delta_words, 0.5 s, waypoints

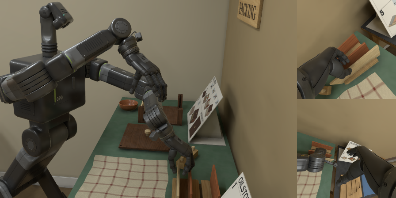R 7 333 1037, 0 100 0, 89 0 -46, 96, tips 15 -12 123, 21 106 124, 4 106 125, -13 107 122, -28 104 102. L 137 646 1083, 0 100 0, -97 0 23, 21, tips 15 -29 124, 21 -64 126, 4 -64 125, -13 -65 122, -27 -67 110. Base. Camera 766, 1 32 95, 100 -3 0

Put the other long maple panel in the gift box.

L left 2 down 27 open 1t500500500m500501500r500500500l500500500 B500500500
